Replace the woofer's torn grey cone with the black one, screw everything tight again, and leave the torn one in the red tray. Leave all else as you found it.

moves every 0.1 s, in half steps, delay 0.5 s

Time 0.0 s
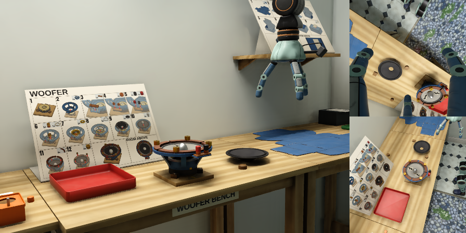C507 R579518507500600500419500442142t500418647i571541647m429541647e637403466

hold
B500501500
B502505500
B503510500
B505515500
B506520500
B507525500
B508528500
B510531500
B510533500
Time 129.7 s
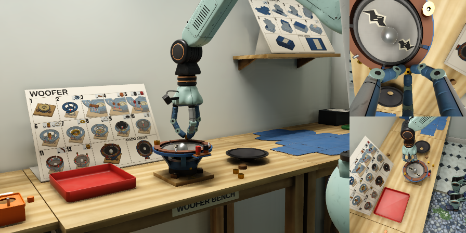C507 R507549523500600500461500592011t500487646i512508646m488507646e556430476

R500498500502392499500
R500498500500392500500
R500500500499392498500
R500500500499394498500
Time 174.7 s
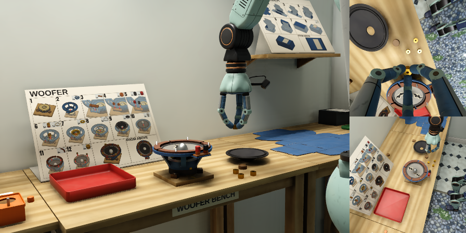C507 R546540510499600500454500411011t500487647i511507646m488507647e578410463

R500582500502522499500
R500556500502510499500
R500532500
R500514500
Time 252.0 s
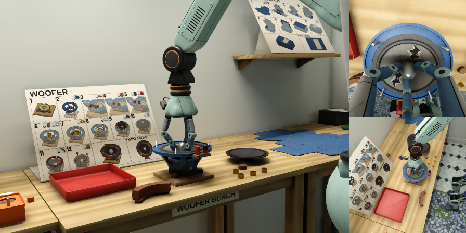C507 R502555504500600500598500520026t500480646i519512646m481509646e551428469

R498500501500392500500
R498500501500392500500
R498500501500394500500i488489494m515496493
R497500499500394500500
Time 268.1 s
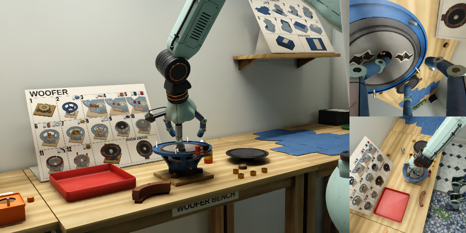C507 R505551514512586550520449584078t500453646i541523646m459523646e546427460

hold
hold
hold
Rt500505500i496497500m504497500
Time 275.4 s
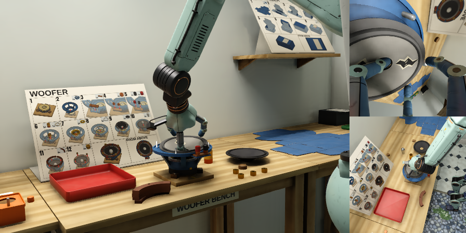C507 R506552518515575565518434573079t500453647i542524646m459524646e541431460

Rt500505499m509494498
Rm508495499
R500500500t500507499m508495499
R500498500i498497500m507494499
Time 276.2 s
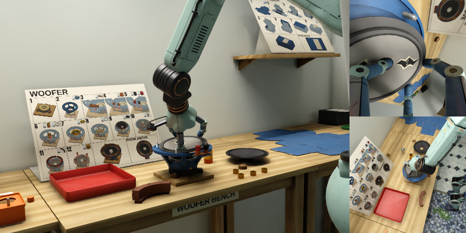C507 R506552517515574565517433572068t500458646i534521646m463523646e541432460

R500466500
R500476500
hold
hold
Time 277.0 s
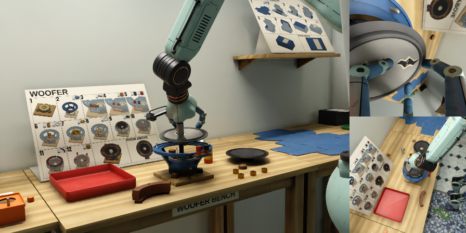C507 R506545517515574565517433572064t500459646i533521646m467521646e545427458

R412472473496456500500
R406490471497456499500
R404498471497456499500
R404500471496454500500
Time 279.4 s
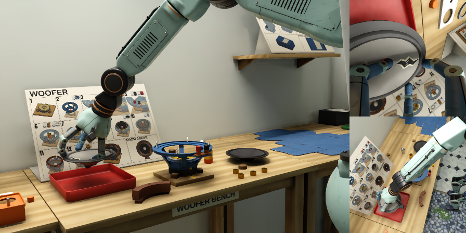C507 R429556493447582521423443529064t500459646i534520646m467521646e528450459

R500524500
R502518499
R500512500
R500504500500498500500
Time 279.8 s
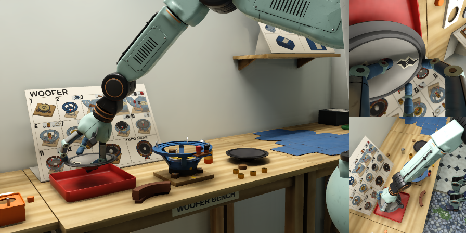C507 R429561495447582521423443529064t500459646i534520646m467521646e526454460

R500500500
hold
hold
Rt500504499i497497500m500498500
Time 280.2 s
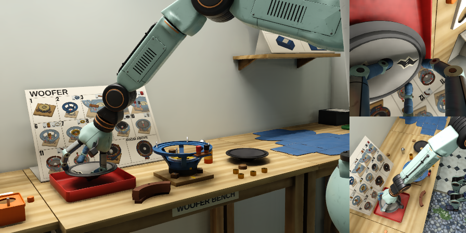C507 R429567496447582521423443529064t500459646i534520646m467521646e525458461

Rt500502500i499499500m500499500
Rt500499500i501501500m499501500
Rt500497500i503502500m497502500
Rt500495500i505503500m495503500
Rt500494500i507503500m492503500
Rt500494500
Rt500494500m496501501
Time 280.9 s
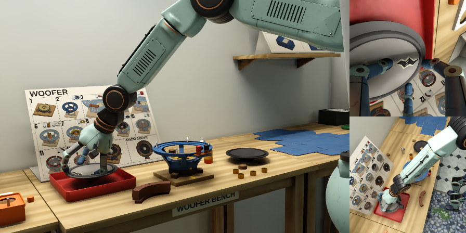C507 R429568496447582520423443528064t500458647i534520646m467521646e525458461

Rt500494500
Rt500493500
R500502500i501500501
R502494499
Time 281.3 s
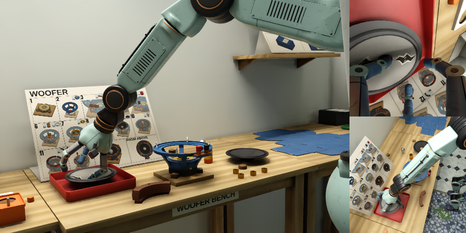C507 R429567496446582520423443528072t500455646i538523646m463523646e525458461

R506482499t500494501
R508464497t500498501
R510452496t500503500
R511444495t500505500
R511446495
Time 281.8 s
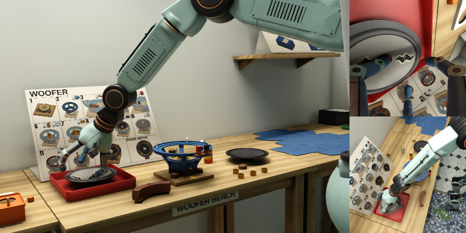C507 R429567496447582520423443528080t500452646i542524646m459525647e525458461

R505466497
hold
hold
R500500500
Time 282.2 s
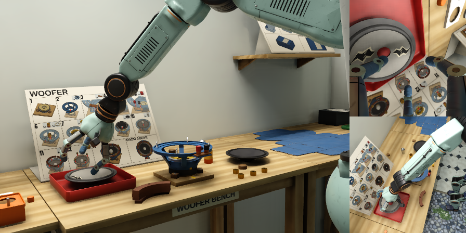C507 R431559495446582520423443528082t500449647i542524647m459525647e527452460

R503494501500502500500t500506500i495497500m505496500
R508472502498514497500t500512500i490494500m510493500
R519450507495526492500t500512500i489494500m510493500
R548446524493540488500t500512500i489494500m511494500
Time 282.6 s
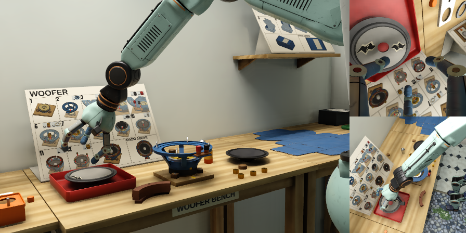C507 R432553495446582520423443528080t500452647i542524647m459525647e530446459

R579456540492550486500t500502499i498499499m502499499
R595474549490554485500t500506498i494497498m507496498
R604490553489556486500t500505500i495498500m505497500
R605498555485556488500t500504500i496498500m504498500
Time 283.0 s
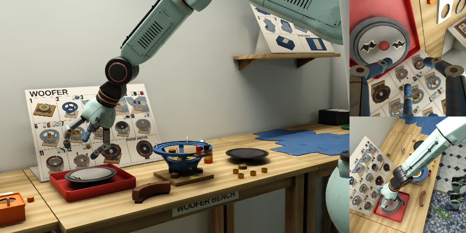C507 R433548495450583523424445535066t500459647i536521647m465520647e531444459

R605500555484556489500t500503501i497498501m502499501
R608500555484556489500t500502499i497498499m503498499
R607502554483554492500t500505499i493496498m507496498
R605502555482554495500t500500501i499500500m500500501
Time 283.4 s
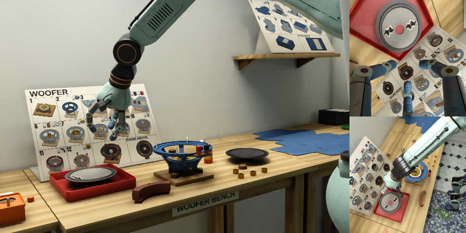C507 R451541504468589532438455564049t500467646i529517646m472516646e537435458

R608502555481556496500t500499501i501501501m498501501
R608500555481556496500
R605500555482554497500
R605502555482554502500
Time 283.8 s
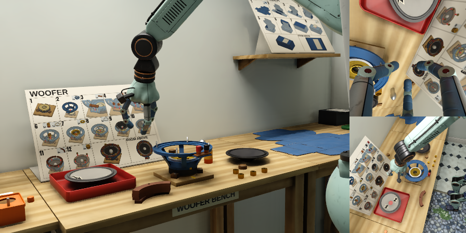C507 R474540516488595530468468589040t500472646i524514646m476514646e544430463

R604510553482556504500
R594534548484554505500
R580562542484550505500
R550576528489538505500
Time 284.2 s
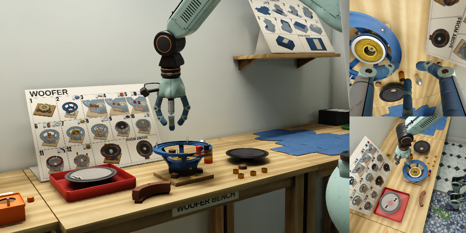C507 R498541528501598519507481598040t500472647i524514646m476514647e552428470

R523572514495522503500
R507544503498510501500
hold
hold
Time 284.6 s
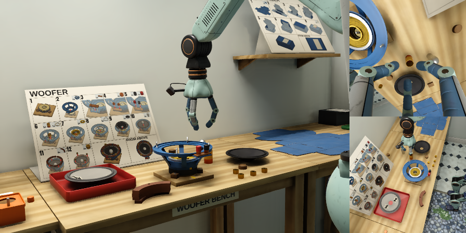C507 R520546539502600505547495588041t500472647i524514647m475514647e561429480

hold
R500518500t500501500i499499500m502499500
R500536500i500499500m501500500
R501538502
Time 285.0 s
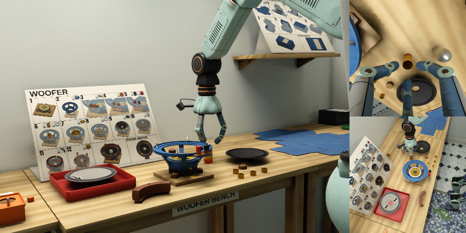C507 R525558542500600500560500580041t500472647i524514647m475514647e562437488

R501526502
R500514500
hold
hold
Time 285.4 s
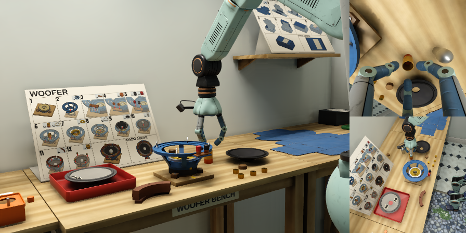C507 R525561541500600500559500580040t500472647i524514647m476514647e561437488

hold
Rt500505500i496498500m504497500
hold
Rt500505500i496498500m504497500
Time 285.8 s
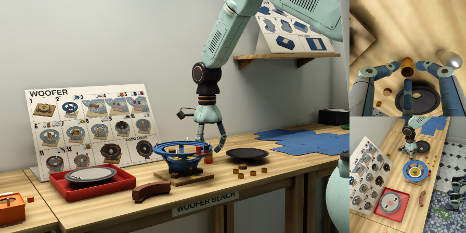C507 R525566542500600500559500580039t500473647i524513646m476514647e560441490

Rt500505500i496498500m505497500
Rt500505500i496498500m505497500
Rt500505500i496498500m505497500
Rt500502499i498499499m503499499
Rt500505497i494496497m507496496
Rt500507496i491495495m509495494
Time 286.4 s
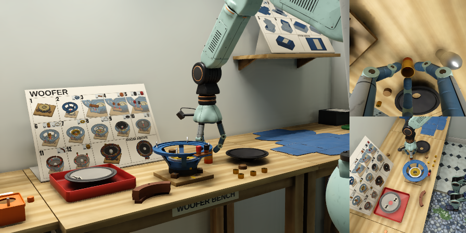C507 R525566542500600500559500580030t500477647i521512647m480511647e560441490

Rm509495495
R500488500m508495496
R500466500
R500438500500496500500
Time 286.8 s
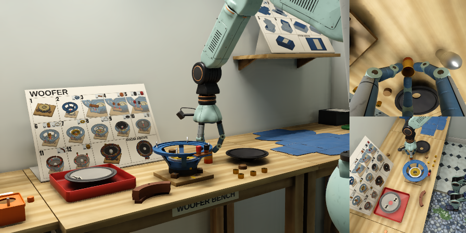C507 R525566542500600500559500580026t500480647i519511647m482510648e560441490

R500408500500490500500i492495497
R495392489500486500500
R486390474500484500500
R471412450499482498500
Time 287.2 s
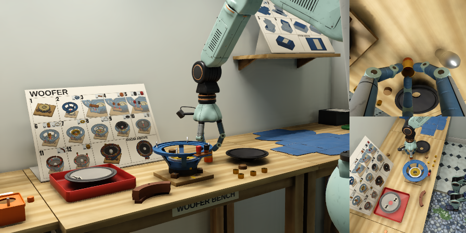C507 R525564542500600500559500580024t500481646i518511646m483510646e560441490

R452444424499480498500
R442472407498480501500
R439492399498480501500
R441514402499482498500
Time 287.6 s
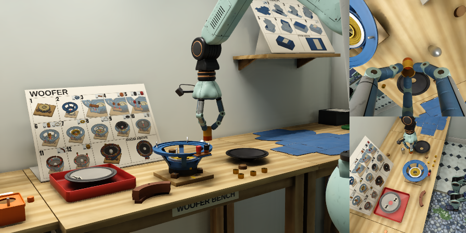C507 R524543540500600501553500585024t500481646i518511646m483510646e564430483

R445540409499482498500
R459560431498482501500
R476574461498484501500
R489562483498490501500
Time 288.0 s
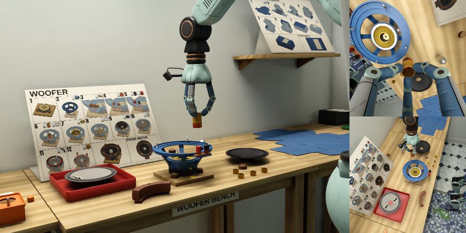C507 R513532523500600501539500592024t500481646i518511646m483510646e564420471

R497528495
hold
hold
Rt500506498i492494496m507496497
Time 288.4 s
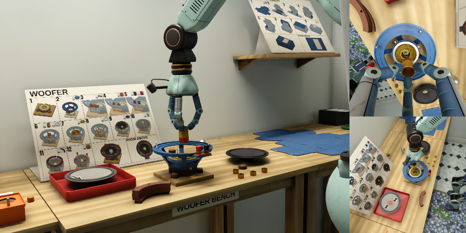C507 R503542505501600501526499596024t500481646i518510646m483510646e558421465

R502502503497498502500
R505508508488498503500
R505512511483500503500
R501512509486500504500
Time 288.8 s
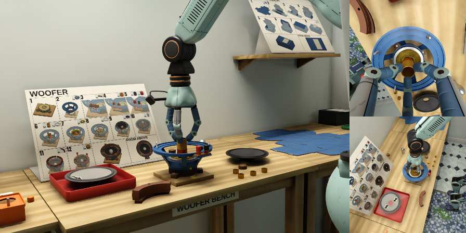C507 R502548504500600500524500597024t500481646i518511646m483510646e554424467

R500510504490500504500
R501506502
hold
R501502502
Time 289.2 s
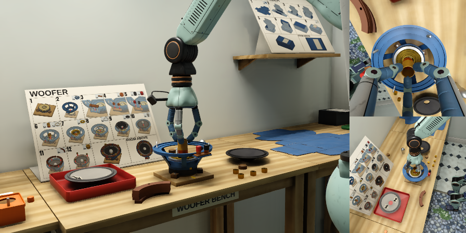C507 R503549505499600494523506597024t500480647i518510646m483510646e554425469

hold
R502502503
R501502502502500499500
R499502498503500498500
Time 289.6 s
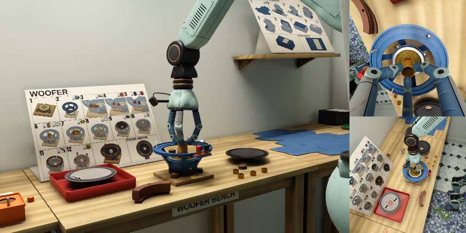C507 R503551505497599488523512597024t500480647i518510646m483510646e554428472

R500502496508500497500
R500504496512500497500
R499504494512500497500t500506498i493496497m505497498
R497506492512500497500t500505498i494497497m504497498
R498506497
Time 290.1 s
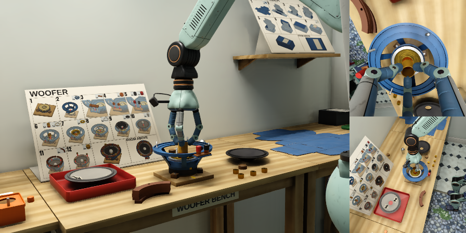C507 R503551506497599489523511597024t500480647i518510646m483510646e554428472

R499504498504500500500
hold
hold
hold
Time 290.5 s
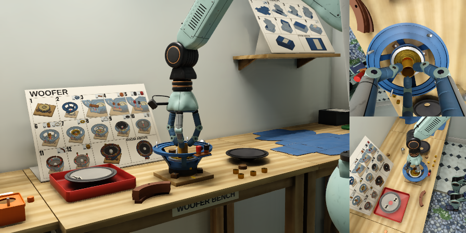C507 R503552505499600496523504597024t500480647i518510646m483510646e553427470

R500508500
R500518500
R500522500
R498522501
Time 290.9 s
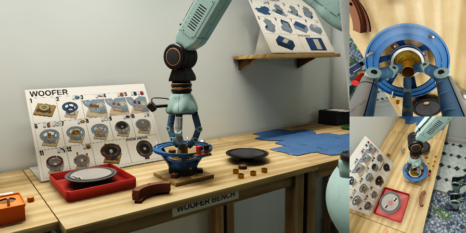C507 R503553505500600500523500597024t500480647i518511646m482510646e553427469

R500518500
R500516500i495495498m506498499
R500510500t500507497i494495497m507498498
Rt500505498i496495498m505498499
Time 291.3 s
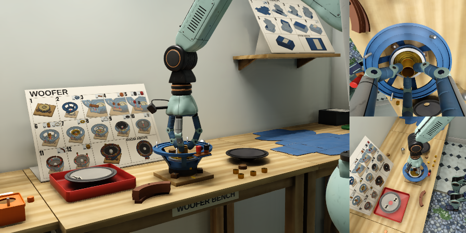C507 R503555504500600500523500597024t500480647i518511646m482510646e552428469

hold
R500500500i495496498m504497498
Rt500504498i496497498m503498498
Rt500501499i499499499m501499499
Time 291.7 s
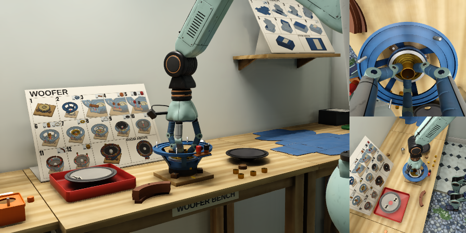C507 R503559504500600500523500597024t500480647i518511646m482510646e550430470

Rt500499500i501500500m499501500
Rt500497500i503502500m497502500
Rt500495500i504502500m495503500
Rt500493500i506504500m494504500
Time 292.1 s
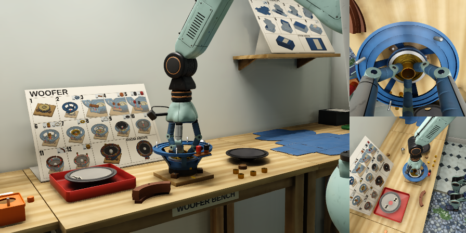C507 R503559504500600500523500597024t500480646i519510646m483510647e550430470

Ri503502500m495503500
Rt500497500m497501500
R500498500
R500486500
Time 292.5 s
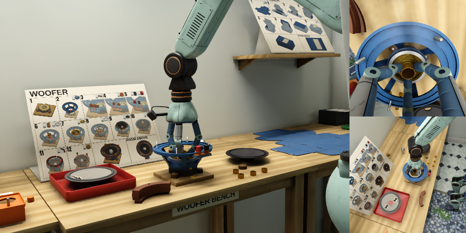C507 R503559504500600500523500597028t500479646i520511646m482511647e550430470

R500468500
R500448500
R502434499
R502434499
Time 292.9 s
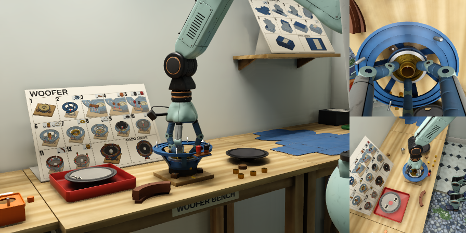C507 R503559504500600500523500597040t500472647i524514646m476514647e550430470

R500444500
R498468501
hold
R500500500
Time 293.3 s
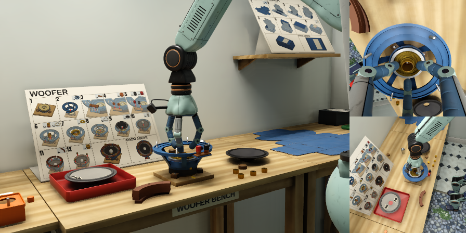C507 R503552505500600500523500597040t500472646i524514646m476514647e553426468

hold
hold
Rt500488503i511506503m489506503
Rt500460502i535520502m465520502
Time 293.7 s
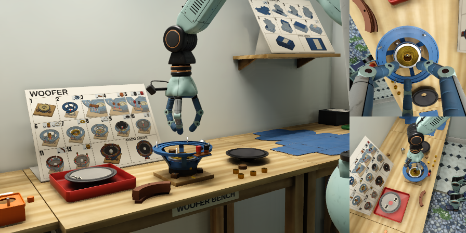C507 R503541504500600500523500597040t500472646i524514646m476514647e557421465

Rt500435491i558534492m442533491
Rt500436481i559535480m441535480
Rt500456478i541524478m459524478
Rt500480487i520512485
Rt500491493
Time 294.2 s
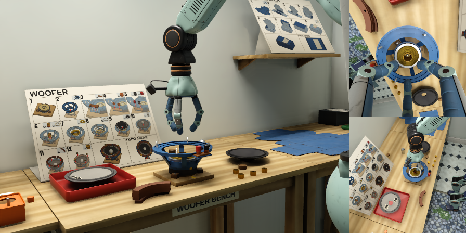C507 R503541504500600500523500597052t500466648i529517648m471517648e557421465

Rt500492493
Rt500499497
hold
R504500502t500507505i494496504m506497504
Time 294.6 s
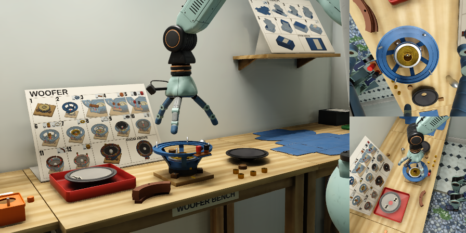C507 R503541504500600500523500597142t500399634i591553633m409552633e557421465

R522496517500504500500t500512510i488493508m511494508
R545492533500506500500t500512511i489494508m511494509
R569494549500508500500t500512509i490494508m509495507
R587498564500510500500t500503502i496498503m502498501
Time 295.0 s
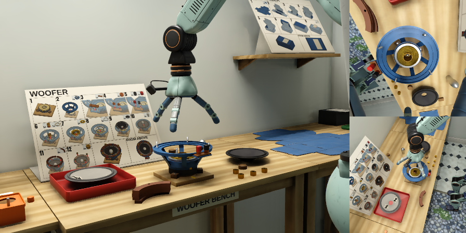C507 R503541504500600500523500597142t500391627i595555629m408553631e557421465

R593498569500510500500t500507504i491494506m507495504
R594498571499512498500t500501500i498499501m502498501
R596500570501512497500t500504502i495497503m507497504
R596502570502512499500t500501501i500500501m499501500
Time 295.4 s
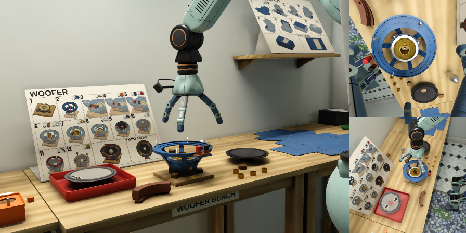C507 R510540510500600500526500597142t500402637i585549636m417548638e560420466

R596506570502512499500t500501501i498499502m501500501
R592514568502512499500i501501500m497502499
R580540561502512499500
R563568548499510498500
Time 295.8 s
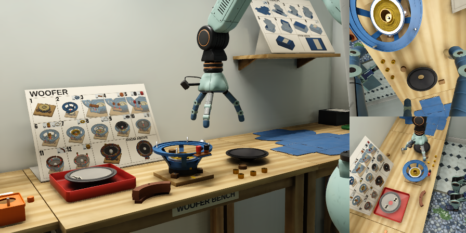C507 R530539525500600499534501594142t500408640i578545641m422544642e569418472

R537580529499506498500
R515574512502504499500
R504544502
R500514500
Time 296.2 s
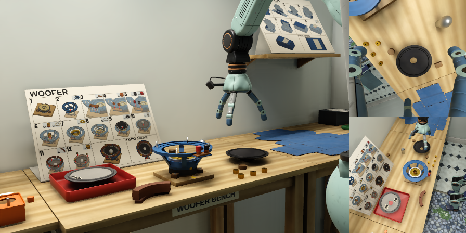C507 R551542540499600500543500590142t500409641i578545642m422545642e577420479

hold
hold
R499530498i500499500m501499500
R499558498
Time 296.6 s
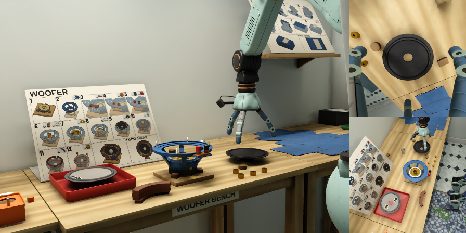C507 R558558546500600499547501588142t500410641i578546642m421546642e578429490

R500558500
R500540500t500501501
R500522500
hold
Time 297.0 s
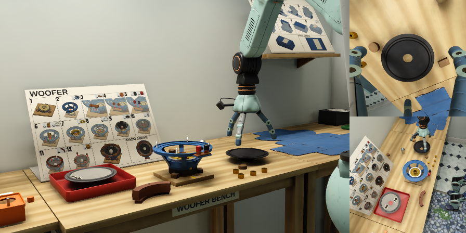C507 R558559546500600500547500588142t500409641i578546642m421546642e578430490

hold
hold
Rt500505503i496498503m503498502
hold
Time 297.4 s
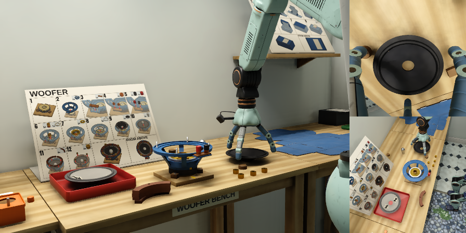C507 R558570546500600500547500588142t500410642i578545642m422545642e576437495

Ri496498503
Rt500503502i495497503m502499502
Ri495497502m502499502
Rt500503501i495497502m503499502
Rt500503501i496498501m504498503
Rt500504500i495497500m505497501
